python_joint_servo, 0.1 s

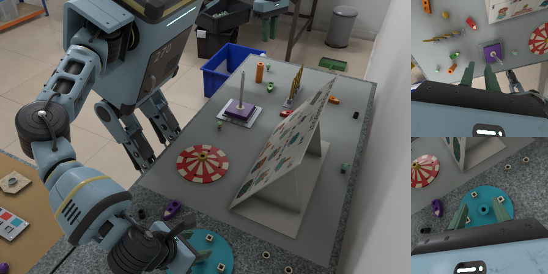R joints 91 74 -86 62 -40 72 -98, 492 -516 879, 22 67 -71, 94 -33 -1, 54. L joints 151 43 -109 123 -67 79 47, 398 159 1092, 8 -5 -100, -46 -89 1, 24. Torso joints 435. Base. Camera 687 -847 1549, -35 66 -66, 88 47 0
right.servo_j([1.585, 1.290, -1.507, 1.089, -0.697, 1.261, -1.716])
right.gripper.move(0.054)
left.servo_j([2.638, 0.743, -1.895, 2.143, -1.161, 1.375, 0.822])
left.gripper.move(0.024)
torso.move(0.435)
base.move(0.000, 0.000, 0.000)

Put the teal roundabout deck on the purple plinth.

right.servo_j([1.557, 1.274, -1.503, 1.052, -0.670, 1.252, -1.751])
left.servo_j([2.607, 0.879, -1.873, 2.082, -1.189, 1.417, 0.376])
